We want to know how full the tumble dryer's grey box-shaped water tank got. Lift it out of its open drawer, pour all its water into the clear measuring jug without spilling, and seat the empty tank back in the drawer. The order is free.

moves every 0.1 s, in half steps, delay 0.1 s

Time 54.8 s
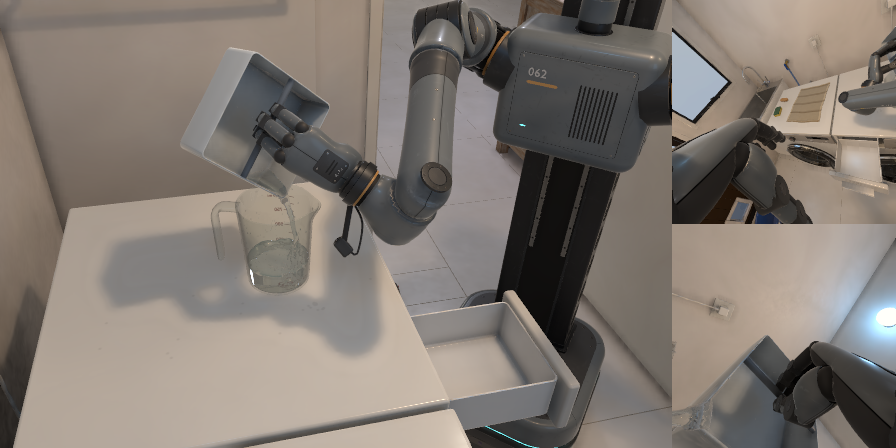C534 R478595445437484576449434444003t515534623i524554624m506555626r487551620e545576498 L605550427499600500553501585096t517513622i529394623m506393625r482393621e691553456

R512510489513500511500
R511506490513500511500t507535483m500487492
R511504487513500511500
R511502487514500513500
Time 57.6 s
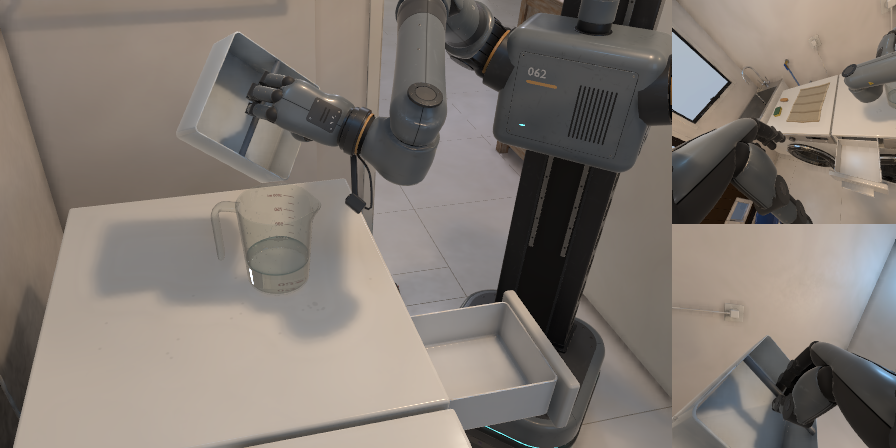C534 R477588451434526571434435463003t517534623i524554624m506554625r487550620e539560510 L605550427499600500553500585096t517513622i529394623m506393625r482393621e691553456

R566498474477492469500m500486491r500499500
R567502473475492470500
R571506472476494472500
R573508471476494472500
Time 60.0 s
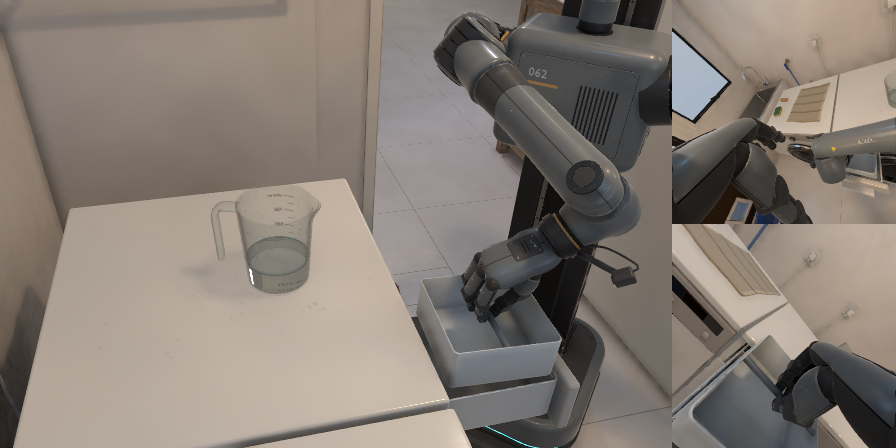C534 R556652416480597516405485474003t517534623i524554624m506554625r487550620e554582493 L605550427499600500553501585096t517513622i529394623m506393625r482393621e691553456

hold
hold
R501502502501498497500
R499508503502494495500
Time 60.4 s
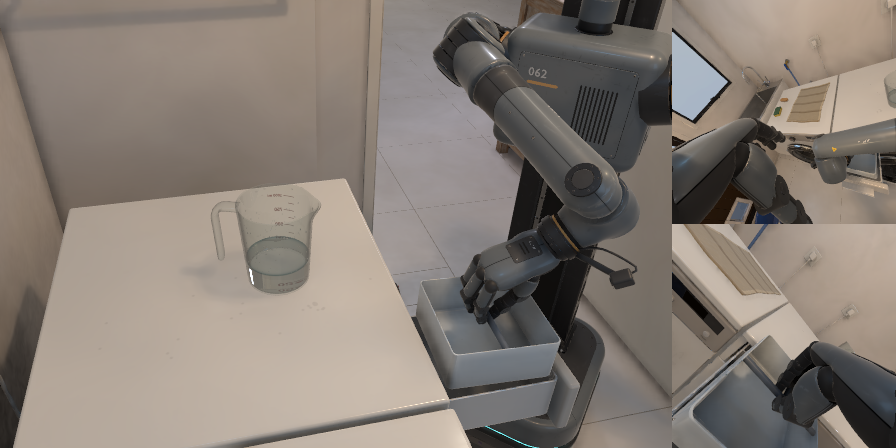C534 R556652416480597516405485473003t517534623i524554624m506554625r487550620e553582493 L605550427499600500553501585096t517513622i529394623m506393625r482393621e691553456

R498514501
R498516501501496497500
R501518502
R500520500500500500500
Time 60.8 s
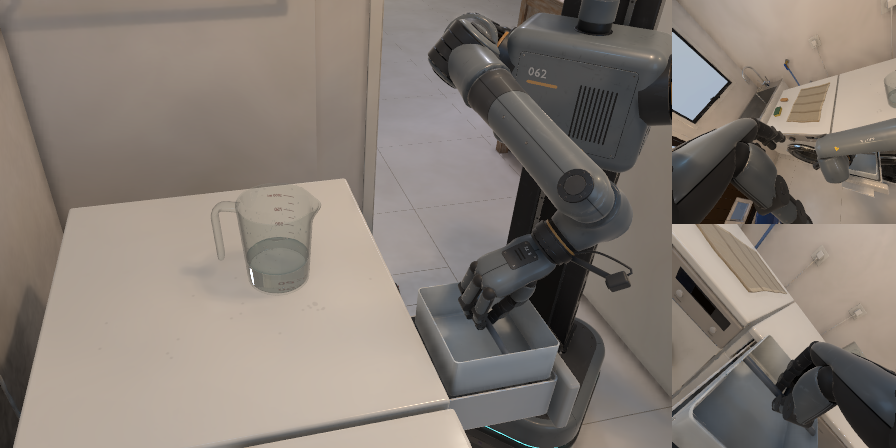C534 R556655416482597516405488470003t517534623i524554624m506554625r487550620e552582494 L605550427499600500553501585096t517513622i529394623m506393625r482393621e691553456

R500526500
R498532501
R500540500
R500544500
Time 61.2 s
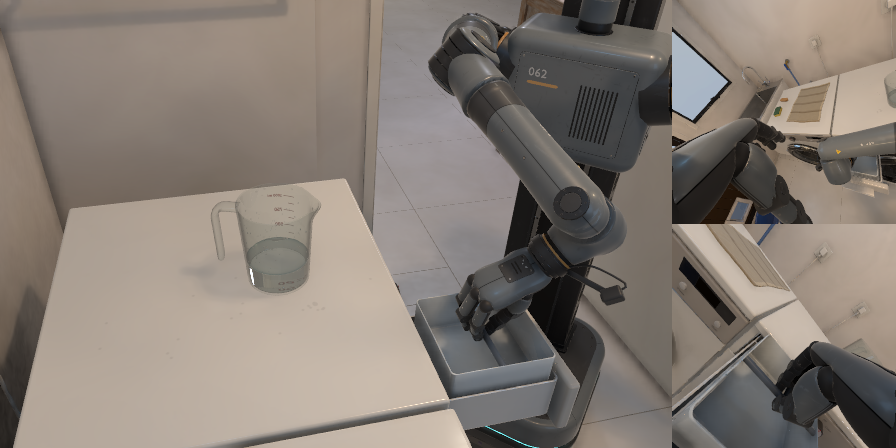C534 R556663416482597516405488470003t517534623i524554624m506554625r487550620e552587492 L605550427499600500553501585096t517513622i529394623m506393625r482393621e691553456

R500544500
R500538500
R501528502
R498518501
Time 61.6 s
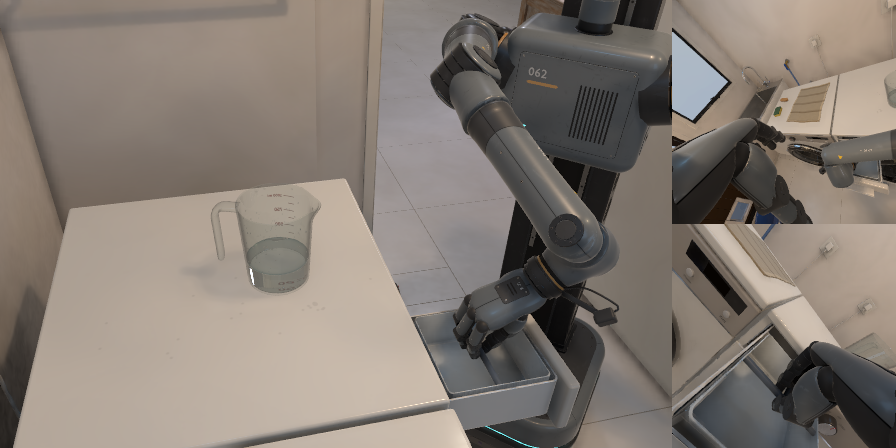C534 R556670416482597516405488470003t517534623i524554624m506554625r487550620e553591491 L605550427499600500553501585096t517513622i529394623m506393625r482393621e691553456

R500508500t505535483i498478489m500485491
hold
hold
hold
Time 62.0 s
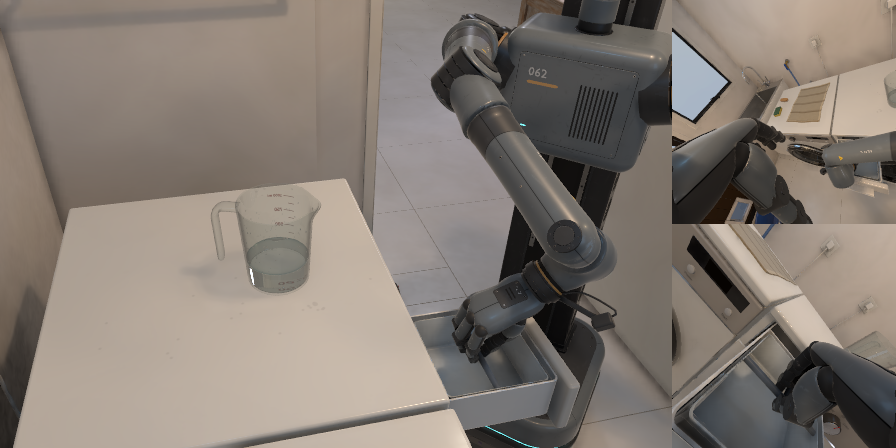C534 R556672416482597516405488470003t516534623i524554624m506554625r487550620e554592491 L605550427499600500553501585096t517513622i529394623m506393625r482393621e691553456

hold
hold
hold
hold
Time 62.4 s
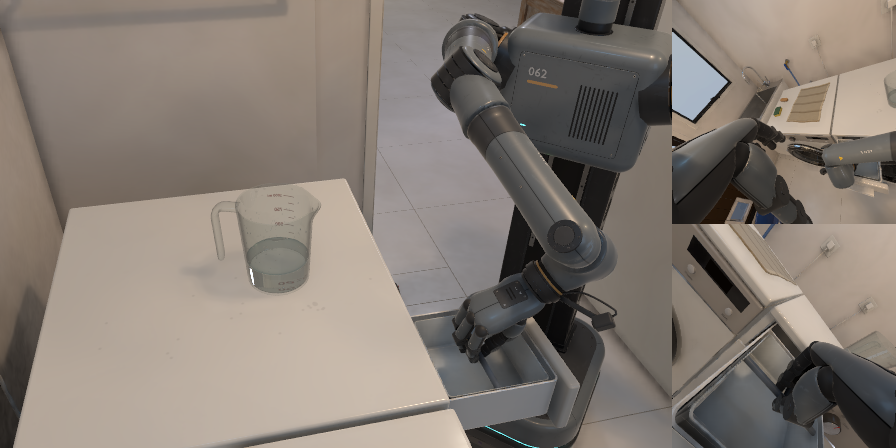C534 R556672416482597516405488470003t516534623i524554624m506554625r487550620e554592491 L605550427499600500553501585096t517513622i529394623m506393625r482393621e691553456

Rt503519494i499489495m500492496
Rt501500500i500499500m500499500
Rt500499500i500501500m500501500r500501500
Rt500499500i500502500m500502500r500502500
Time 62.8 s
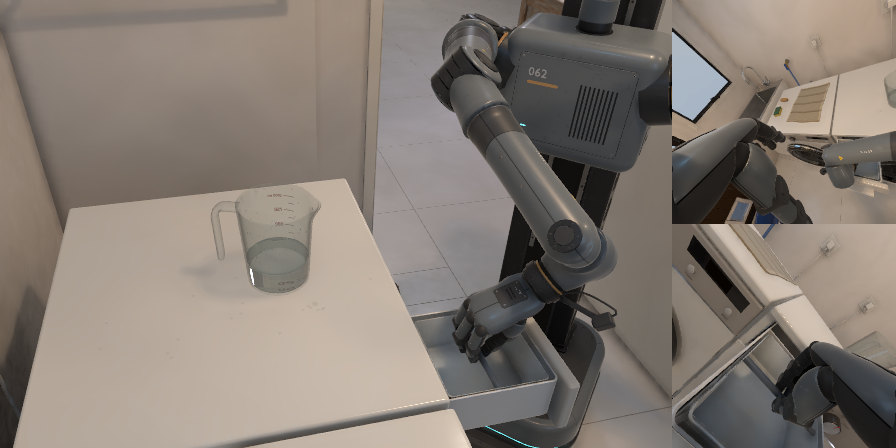C534 R556672416482597516405488470006t517532623i524555625m506554625r487550620e554592491 L605550427499600500553501585096t517513622i529394623m506393625r482393621e691553456

Rt500499499i500502499m500502499r500503500
Rt500498500i500503500m500503500r500504500
Rt500493500i501509500m500510500r499515501
Rt500488500i501514501m500514500r499516500
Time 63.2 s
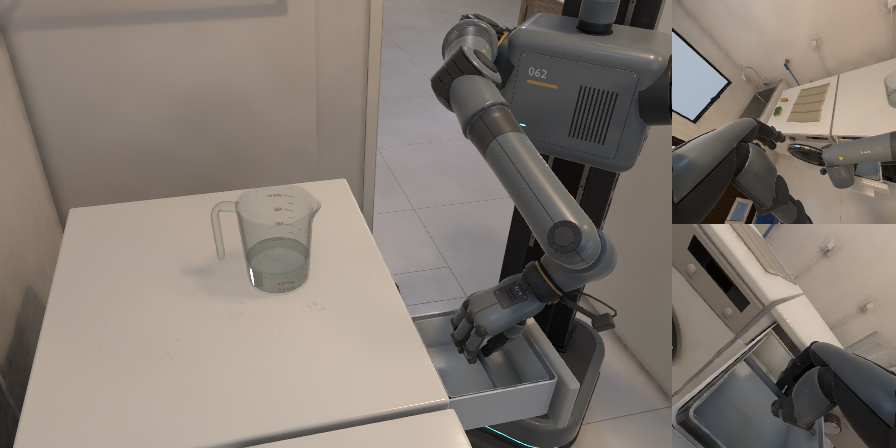C534 R556672416482597516405488470013t517529623i525559624m506559625r487555620e554592491 L605550427499600500553501585096t517513622i529394623m506393625r482393621e691553456

Rt500485500i502518500m500514499r498518500
Rt500483500i502518500m500515500r499516500
Rt500487500i501515500m500517500r498518500
Rt500492500m500513500
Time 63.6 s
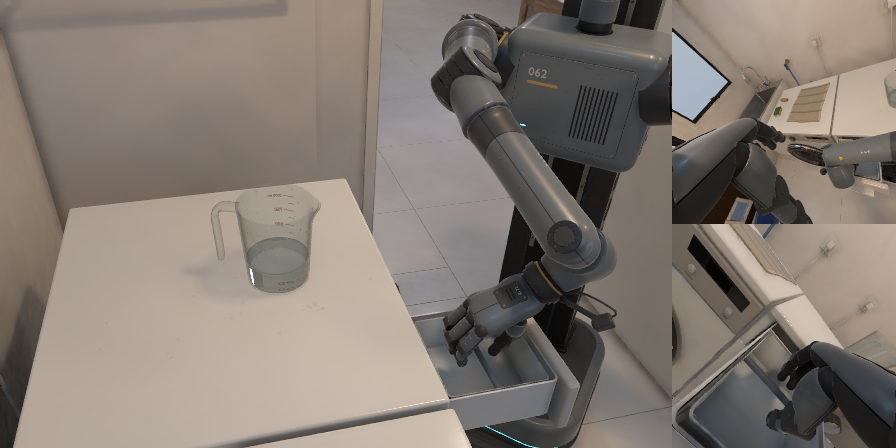C534 R556672416482597516405488470051t517511623i527580625m506578625r485577621e554592491 L605550427499600500553501585096t517513622i529394623m506393625r482393621e691553456

Rr499508500
hold
Ri500501500
hold
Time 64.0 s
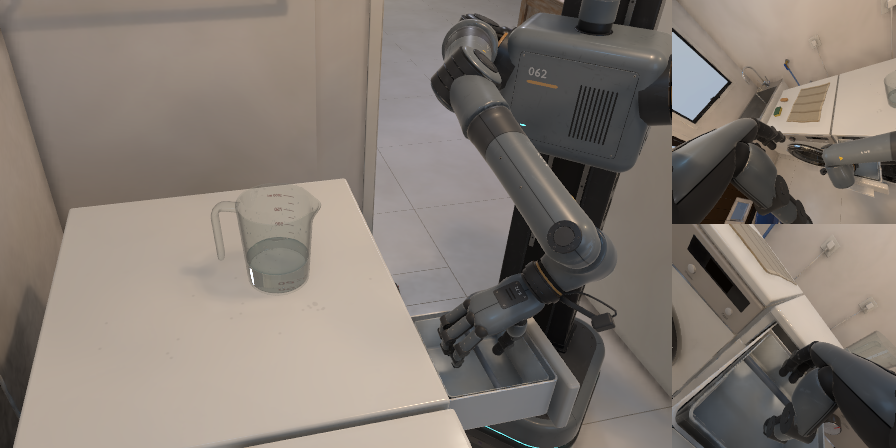C534 R556672416482597516405488470060t516508623i527584625m506585624r484585621e554592491 L605550427499600500553501585096t517513622i529394623m506393625r482393621e691553456

hold
hold
R500490500
R502476499
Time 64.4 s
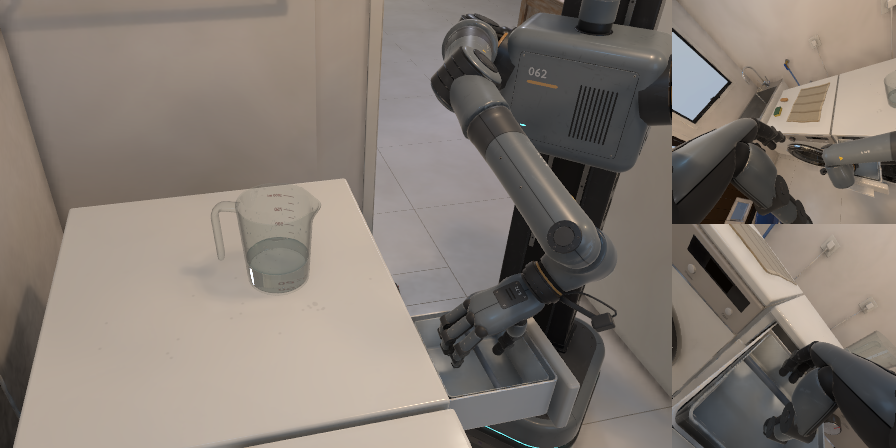C534 R556672416482597516405488470060t516508623i527585625m506585624r484585621e554592491 L605550427499600500553501585096t517513622i529394623m506393625r482393621e691553456

R504452498
R505426497
R504406498498498501500
R500396500498496501500
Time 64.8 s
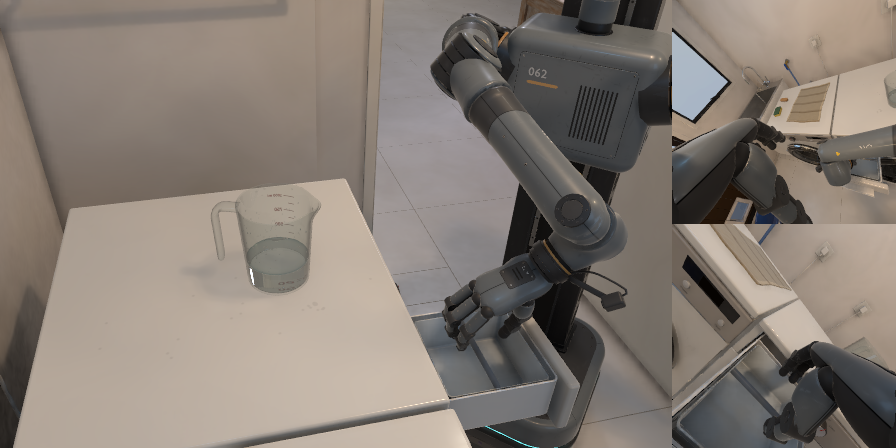C534 R557657415482597515406487469060t516508623i527585625m506585624r484585621e553584493 L605550427499600500553501585096t517513622i529394623m506393625r482393621e691553456

R489394508497494499500
R474396516496490500500
R461404525494488501500
R450412533492486502500
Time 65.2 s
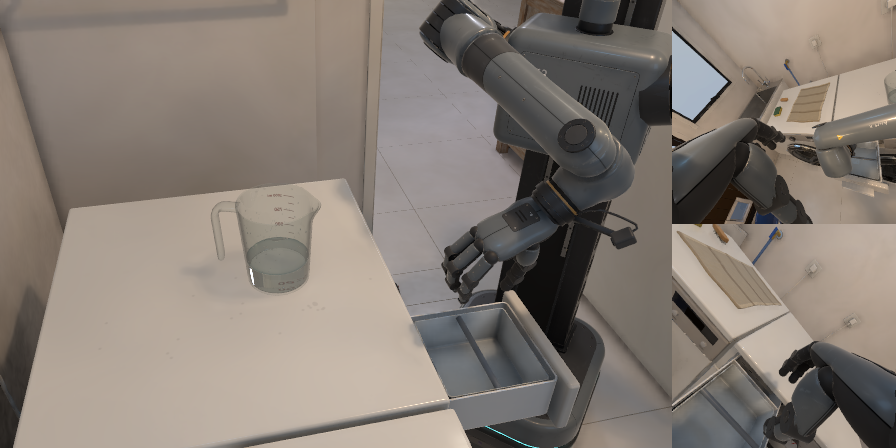C534 R552635418480598510408485464060t516508623i527585625m506585624r484585621e545569501 L605550427499600500553501585096t517513622i529394623m506393625r482393621e691553456

R439420539490484503500
R433426544489482501500
R426436548491480500500
R420446549489480501500
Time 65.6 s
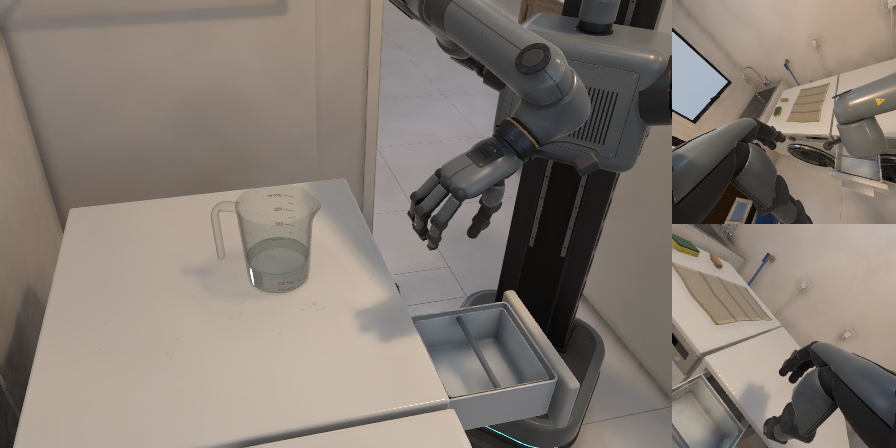C534 R540620426478598501413481454061t516508623i527585625m506585624r484585621e534560513 L605550427499600500553501585096t517513622i529394623m506393625r482393621e691553456

R416458551489482501500
R414468555490482503500
R410476557492482502500
R407484556491484500500
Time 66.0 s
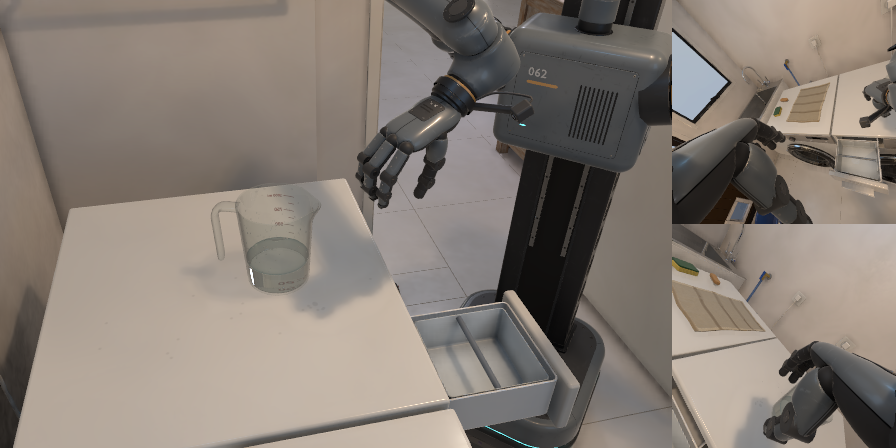C534 R522612437477597490421476444061t516508623i527585625m506585624r484585621e519556535 L605550427499600500553501585096t517513622i529394623m506393625r482393621e691553456

R405492555491486500500
R406498554494488501500e469524600
R410504552496492500500
R419512547496494500500
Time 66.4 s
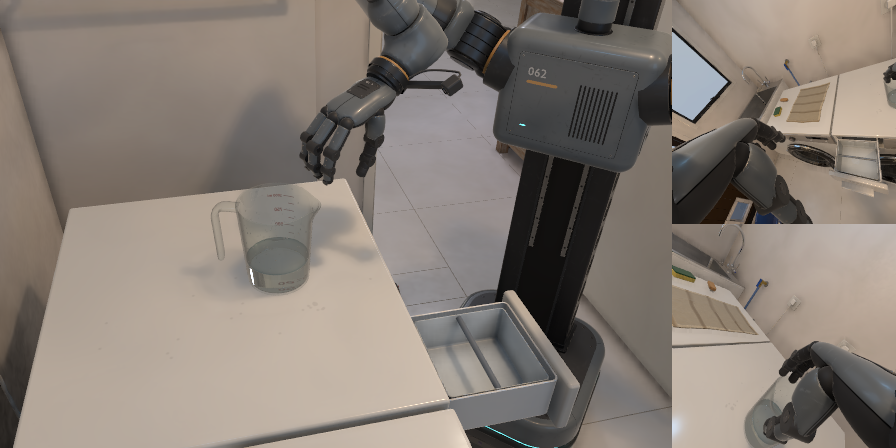C534 R499610450478596482428472437061t516508623i527585625m506585624r484585621e509563562 L605550427499600500553501585096t517513622i529394623m506393625r482393621e691553456

R436522536
R462528522
R482522509
hold
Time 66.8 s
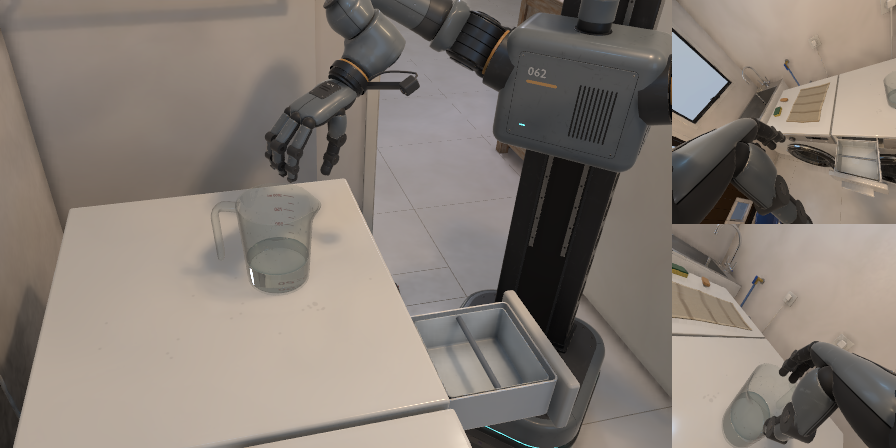C534 R489615455479596481428471436061t516508623i527585625m506585624r484585621e507567570 L605550427499600500553501585096t517513622i529394623m506393625r482393621e691553456

R500502500
hold
hold
hold
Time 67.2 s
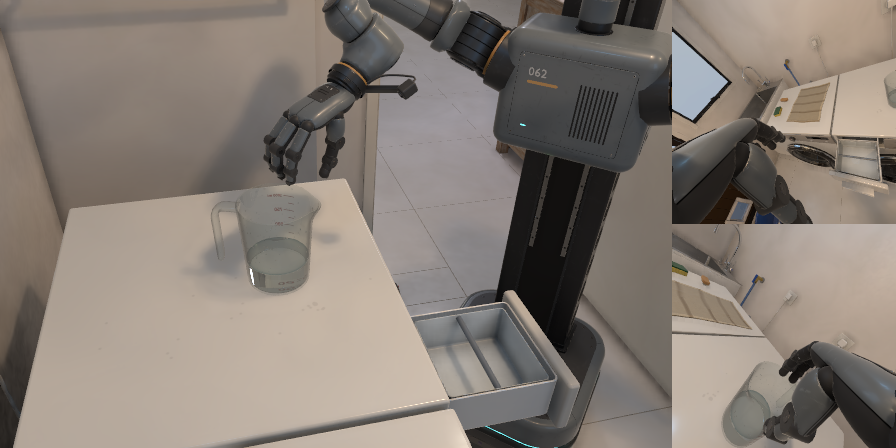C534 R489615455478596481428471436061t516508623i527585625m506585624r484585621e507567570 L605550427499600500553501585096t517513622i529394623m506393625r482393621e691553456

hold
R500500500
hold
hold
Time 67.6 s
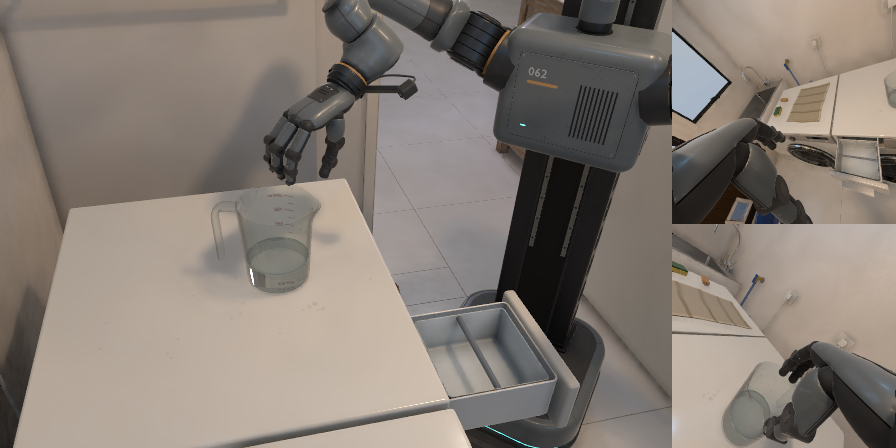C534 R489615455478596481428471437061t516508623i527585625m506585624r484585621e507567570 L605550427499600500553501585096t517513622i529394623m506393625r482393621e691553456

R497514499t500506500i500496500m500495500r500495500
R495528496
R496544497i500496500m500495500r500495500
R497554499t500504500i500495500m500495500r500495500
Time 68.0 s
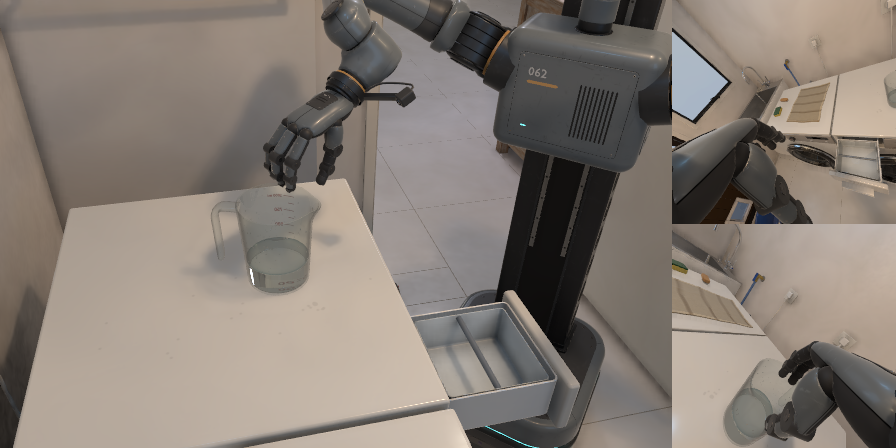C534 R488619455478596481428471437052t516513623i527582625m506581624r484581621e506568569 L605550427499600500553501585096t517513622i529394623m506393625r482393621e691553456

R500548500t500504500i500495500m500495500r500495500
R500534500i500495500m500495500r500495500
R501516502t500504500i500495500m500495500r500495500
Rt500504500i499494500m500495500r500495500
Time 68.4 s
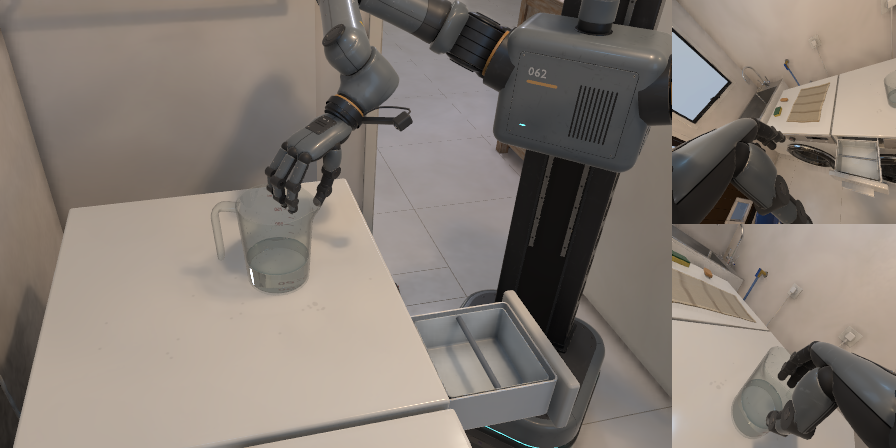C534 R488628455478596481428471436043t517516623i526576625m506576624r485576621e505570568 L605550427499600500553501585096t517513622i529394623m506393625r482393621e691553456

R503500501t500504500i499494500m500495500r500495500
R503498501t500504500i499494500m500495500r500495500
R503498501t500504500i499494500m500495500r500495500
R502498504t500504500i499494500m500495500r500495500
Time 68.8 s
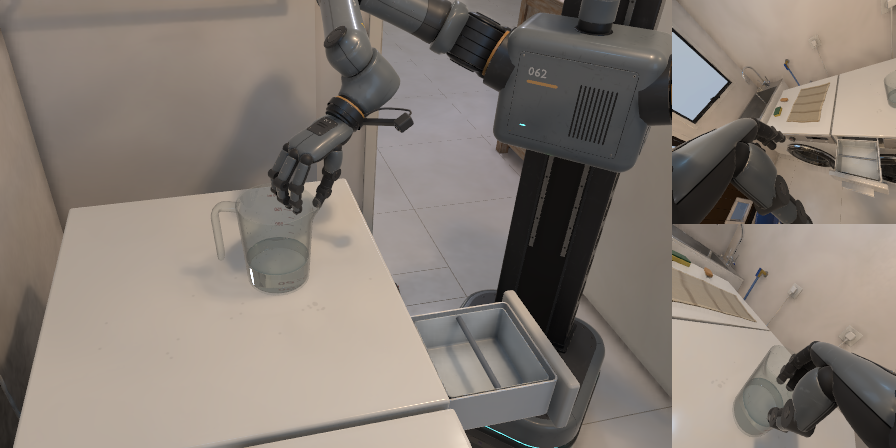C534 R489629455478596481428471436032t517521623i526569625m506570624r485570621e505570568 L605550427499600500553501585096t517513622i529394623m506393625r482393621e691553456

R502500504t500504500i499494500m500495500r500495500
Rt500504500i499494500m500495500r500495500
Rt500504500i499494500m500495500r500495500
Rt500504500i499494500m500495500r500495500
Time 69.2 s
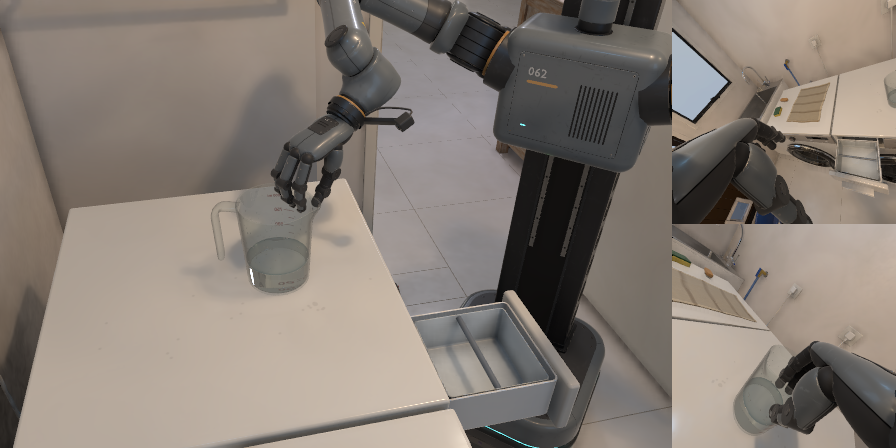C534 R489629455478596481428471436020t517526623i525561625m506563624r486563621e505570568 L605550427499600500553501585096t517513622i529394623m506393625r482393621e691553456

Rt500504500i499493499m500495500r500495500
Rt500505500i499493499m500495500r500495500
Rt500505500i499494500m500495500r500501500
Rt500505500i500501500m500495500r500501500
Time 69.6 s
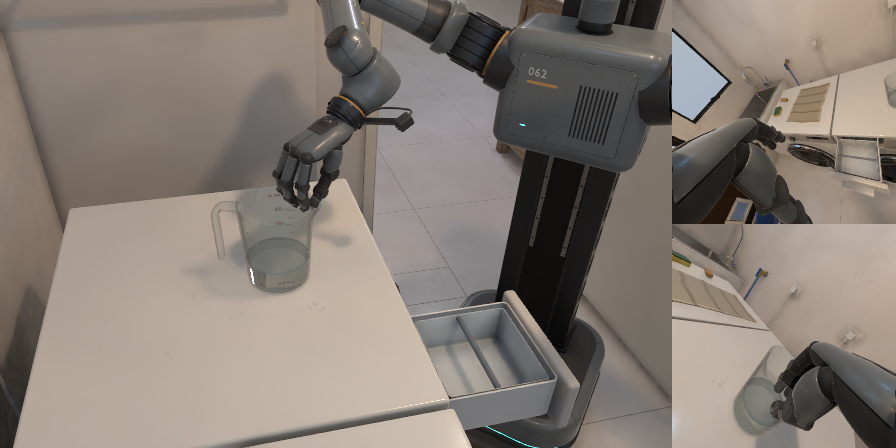C534 R489629455478596481428471436008t517531624i524554625m506557625r486559621e505570568 L605550427499600500553501585096t517513622i529394623m506393625r482393621e691553456

Rt500505500i500501500m500495500
Rt500505500m500496500
Rt500505500
Rt500505500m500500499
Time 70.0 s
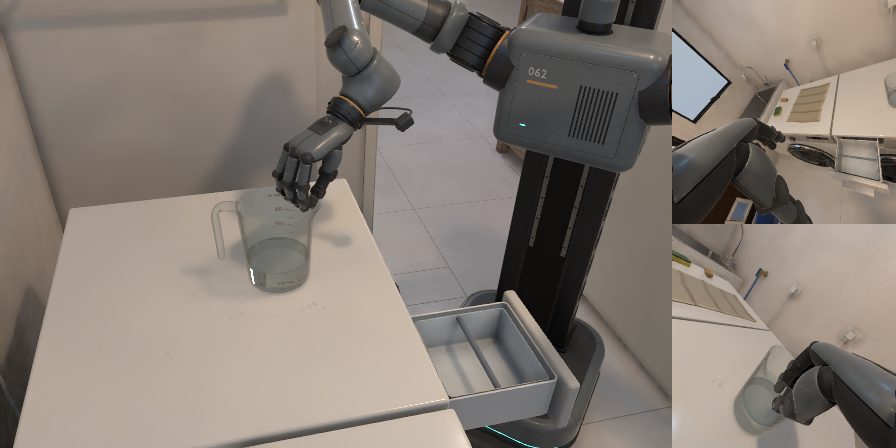C534 R489629455478596481428471436002t517536624i524555625m506553625r486561621e505570568 L605550427499600500553501585096t517513622i529394623m506393625r482393621e691553456

Rt501507498i500495498m500496498r500498499
Rt503520492i499487495m500492496r500496499
Rt505532483i498479490m500487494r500494498
Rt505534481i498479489m500487493
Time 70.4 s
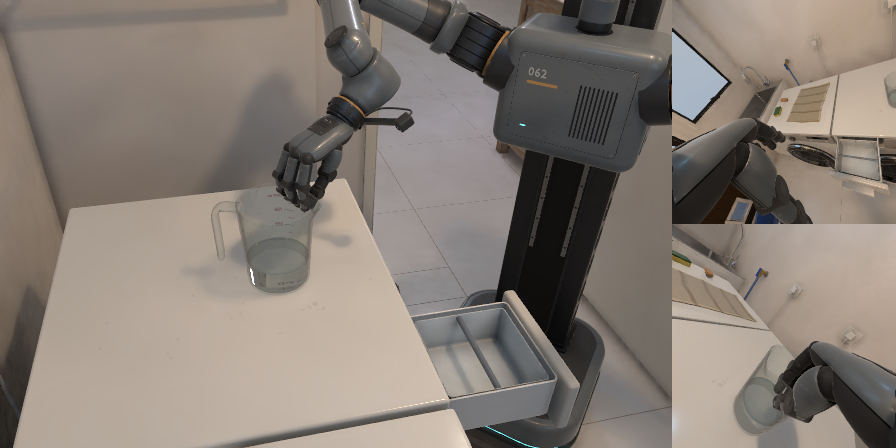C534 R489629455479596481428471436000t517538623i524554624m506553625r486560621e505570568 L605550427499600500553501585096t517513622i529394623m506393625r482393621e691553456

Rt505534481i498479489m500487493r500494498
hold
Ri498479490
hold
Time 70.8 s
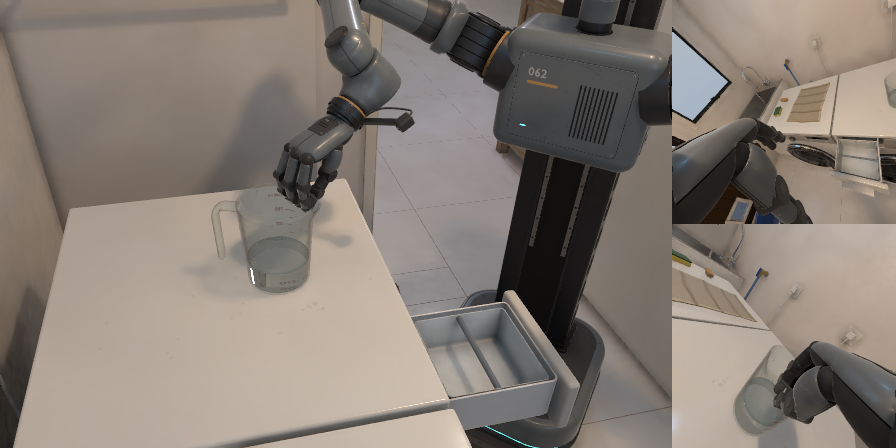C534 R489629455479596481429471436000t517539623i524553624m506552625r486559621e505570568 L605550427499600500553501585096t517513622i529394623m506393625r482393621e691553456

hold
hold
hold
hold
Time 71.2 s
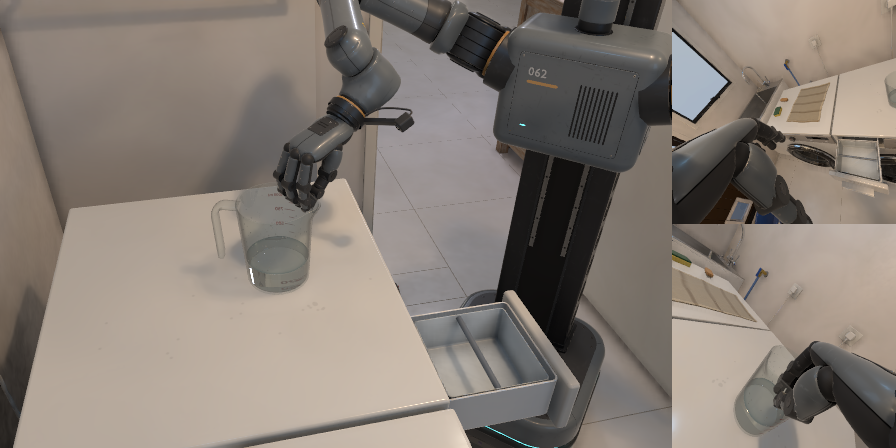C534 R489629455479596481428471436000t517539623i524553625m506552625r486558621e505570568 L605550427499600500553501585096t517513622i529394623m506393625r482393621e691553456

hold
R500488500
R496476497e505490502
R491466487
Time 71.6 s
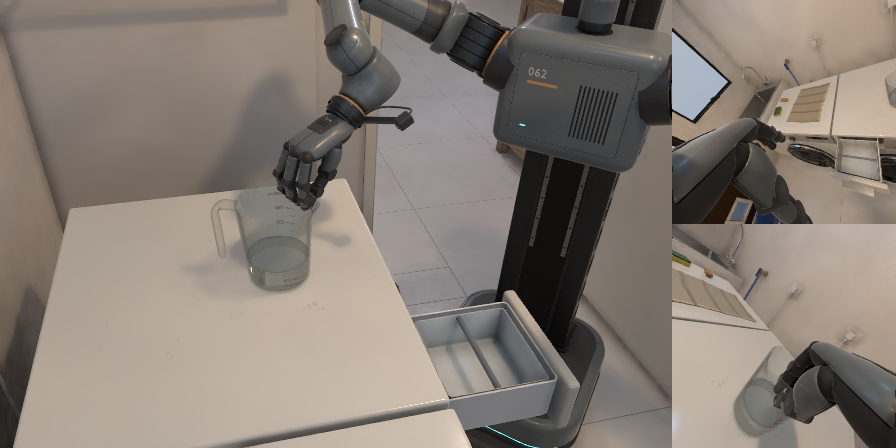C534 R488627455479596481428471436000t517539623i524554625m506552625r486558621e506569568 L605550427500600500553500585096t517513622i529394623m506393625r482393621e691553456

R482460474
R467466454499498503500
R454476438499494503500i498477488
R445490430499490503500
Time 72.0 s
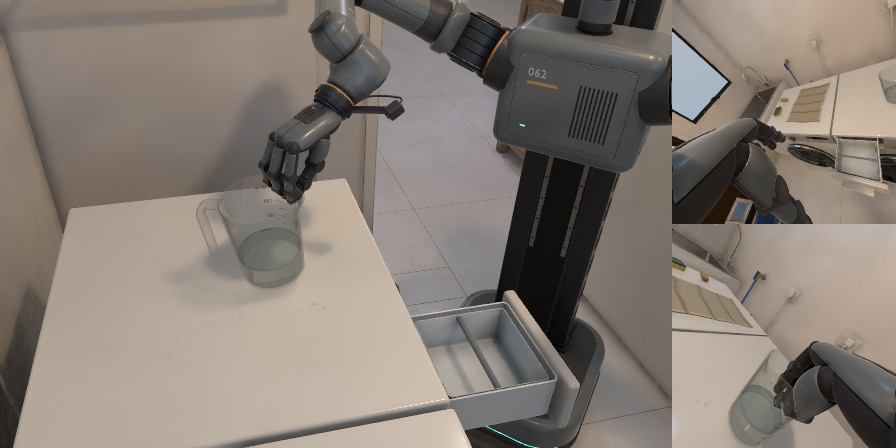C534 R482621446479596481430472435000t517539623i524554625m506552625r486558621e506568561 L605550427499600500553501585096t517513622i529394623m506393625r482393621e691553456

R441494423496486502500
R441496423496486502500
R441500427497488504500
R448504435497490504500e504526435
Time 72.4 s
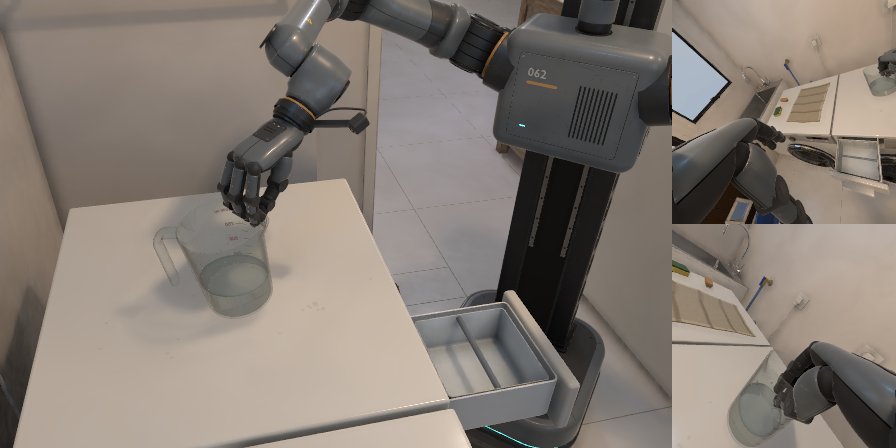C534 R469621430481596479436472429000t517539623i524554625m506552625r486558621e506572546 L605550427499600500553501585096t517513622i529394623m506393625r482393621e691553456

R458512445e507526440
R470516460496498502500e505524454
R482520474
R491518487
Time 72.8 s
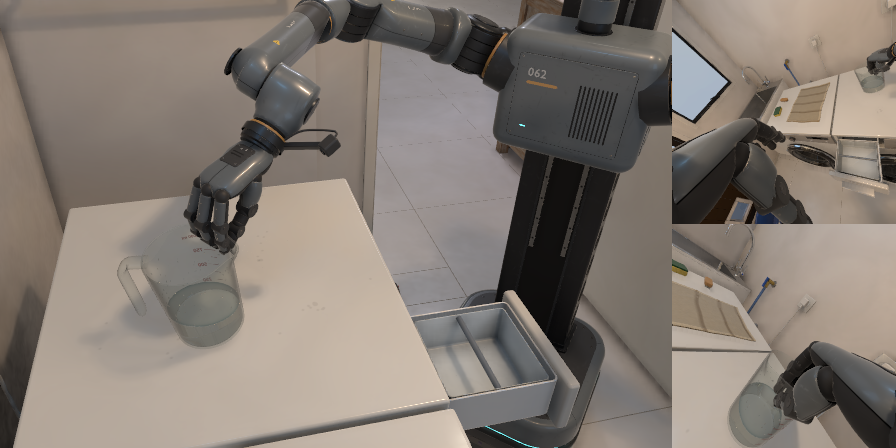C534 R462626421482596479438472427000t517539623i524554625m506552625r486558621e507578536 L605550426500600500553500585096t517513622i529394623m506393625r482393621e691553456

R496516497
R498516501
R500514500
R500508500
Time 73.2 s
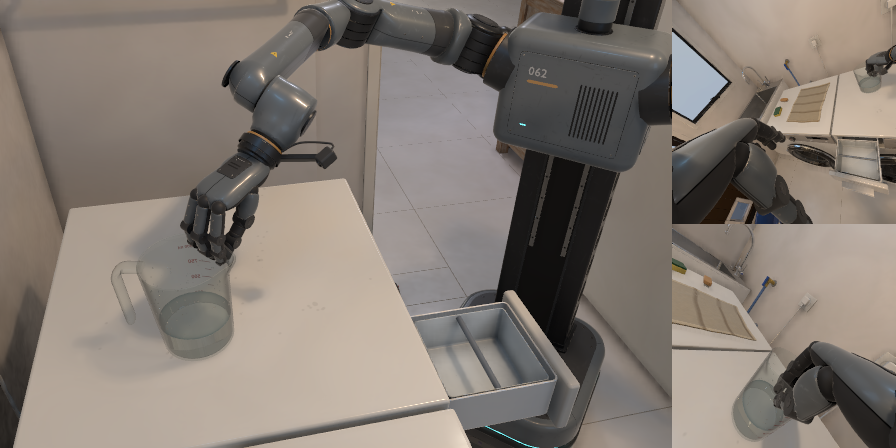C534 R461629420481596478438471427000t517539623i524554625m506552625r486557620e506579535 L605550427499600500553501585096t517513622i529394623m506393625r482393621e691553456

hold
hold
R500502500t503526488i499483492m500491495r500498499
Rt501509497i500494498m500497499r500499500
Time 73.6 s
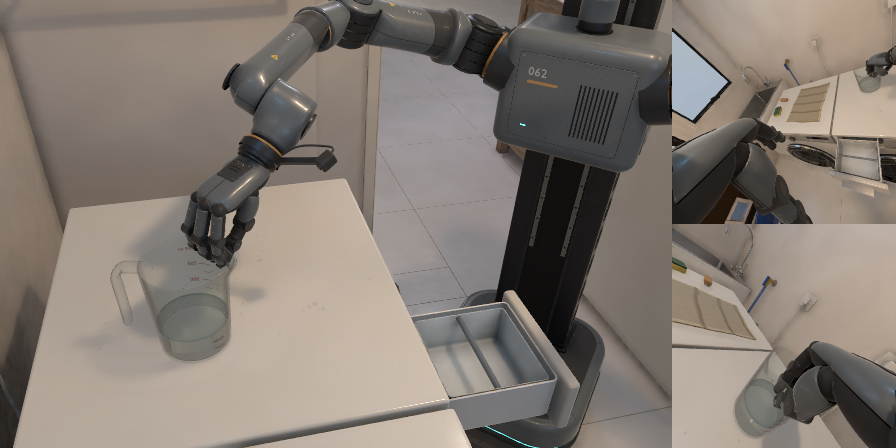C534 R461630420481596478438470427000t517539623i524554625m506552625r487557620e506579535 L605550427499600500553501585096t517513622i529394623m506393625r482393621e691553456

Rt500499500i500501500m500501500r500501500
Rt500499500i500501500m500501500r500501500
Rt500499500i500502500m500502500r500502500
Rt500498500i500502500m500502500r500503500
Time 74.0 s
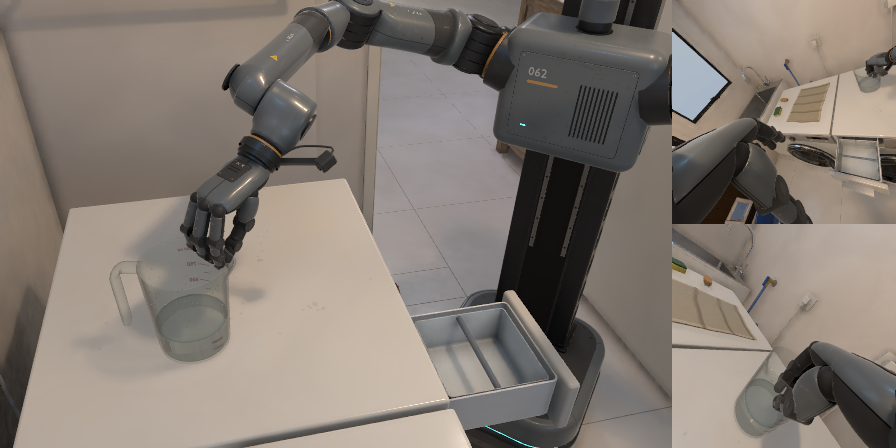C534 R461630420481596478438470427002t517537623i524556625m506554625r486559621e506580535 L605550427499600500553501585096t517513622i529394623m506393625r482393621e691553456

Rt500494500i501506500m500507500r499506500
Rt500489500i501513499m500512499r499509500
Rt500485500i502517499m500518499r499514500
Rt500482500i502517499m500517499r498517500
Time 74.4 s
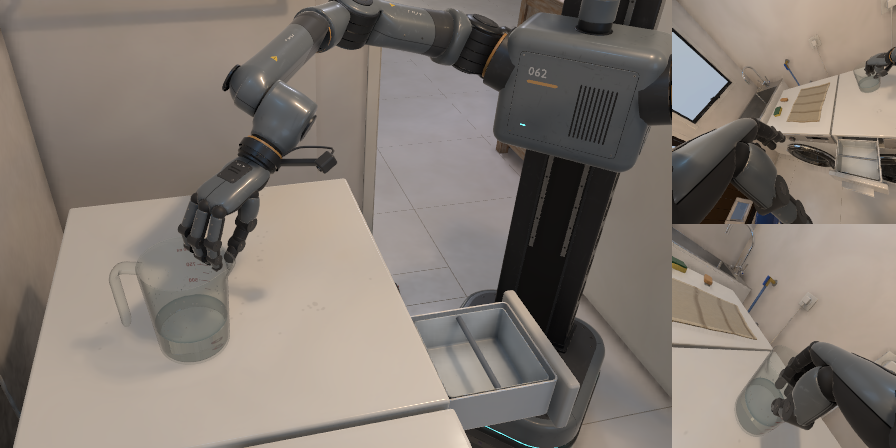C534 R461630420481596478438471427023t517527623i525568625m506565624r486568621e506580535 L605550427499600500553501585096t517513622i529394623m506393625r482393621e691553456

Rt500481500i502516500m500518500r499514501
Rt500487500m500513500r499513500
Rr499507500
Rr500502500
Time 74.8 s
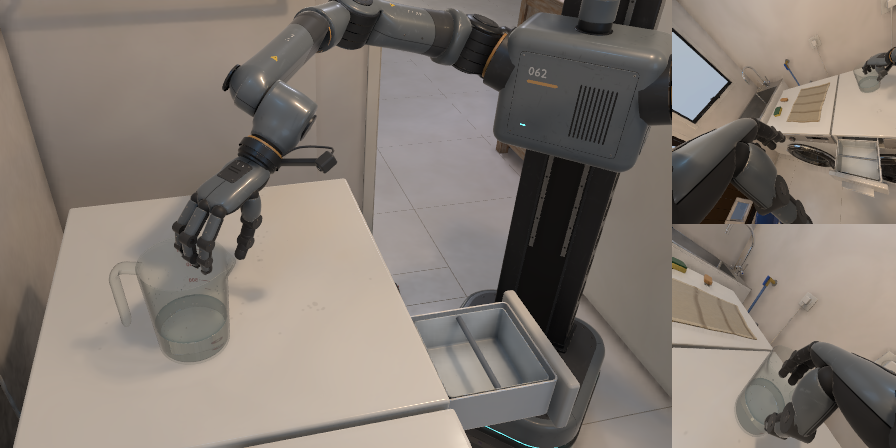C534 R461630420481596478438471427057t517510623i527583625m506583624r484585621e506580535 L605550427499600500553501585096t517513622i529394623m506393625r482393621e691553456

hold
hold
hold
hold
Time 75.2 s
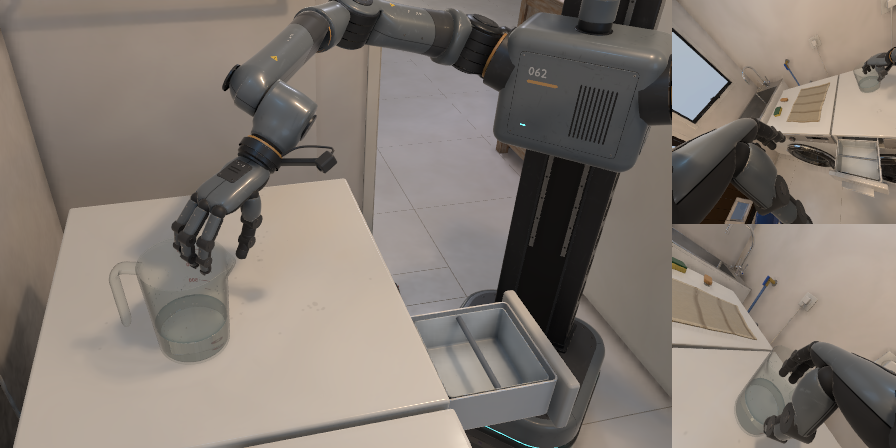C534 R461630420481596478438471427058t517509623i527583625m506584624r484584621e506580535 L605550427499600500553501585096t517513622i529394623m506393625r482393621e691553456

hold
hold
R500498500
R500486500
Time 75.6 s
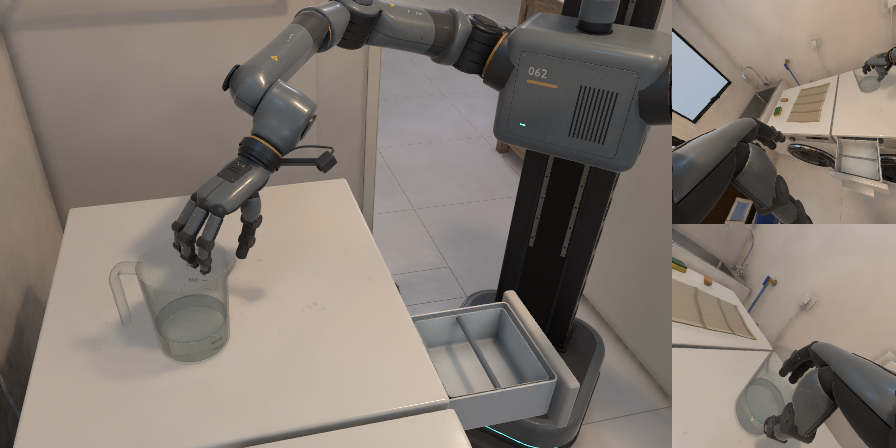C534 R461630420481596478438471427058t517509623i527583625m506584624r484584621e506580535 L605550427499600500553501585096t517513622i529394623m506393625r482393621e691553456

R500470500
R500446500
R504428503
R516416517
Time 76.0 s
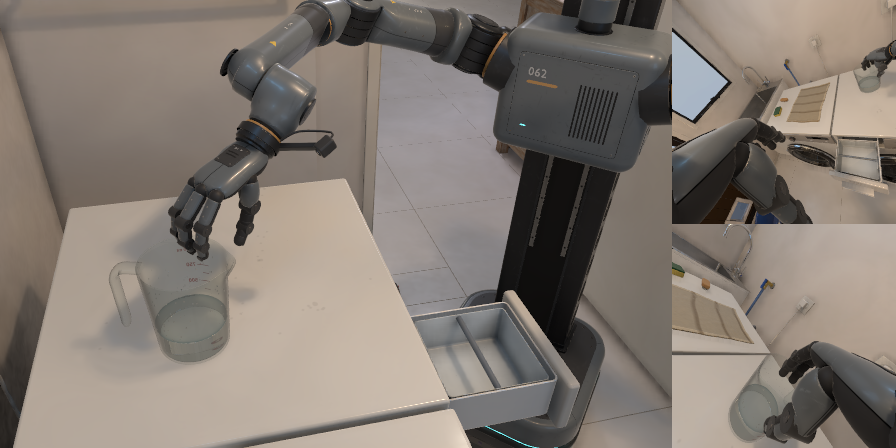C534 R461619420481596478438470427058t517509623i527584625m506584624r484584621e507577536 L605550427499600500553501585096t517513622i529394623m506393625r482393621e691553456

R530418536
R545432555
R556452568
R556470568e499470575
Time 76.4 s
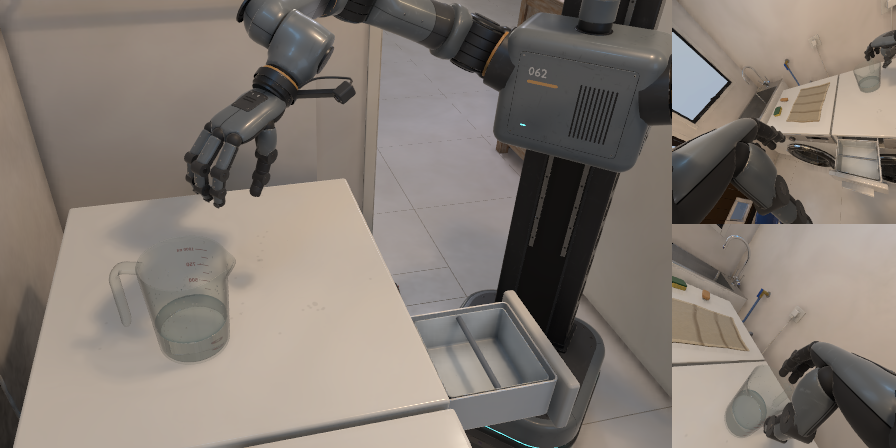C534 R470605430480595477438470428058t517509623i527584625m506584624r484584621e507569548 L605550427499600500553500585096t517513622i529394623m506393625r482393621e691553456

R550480560e502478564
R539488545
R525494530
R512498514
